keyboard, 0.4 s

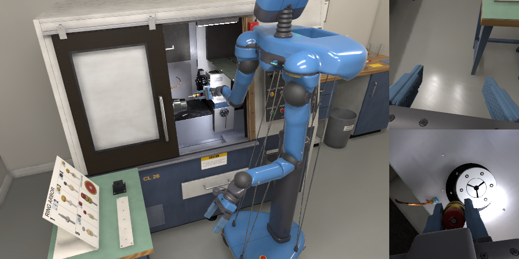R -27 869 1954, -98 18 6, 13 88 -46, 33. L 32 942 795, -60 72 -35, -29 21 94, 94. Base. Camera 1068, -2 52 86, 100 5 0

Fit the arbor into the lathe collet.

R> a6 f50 q1 x33
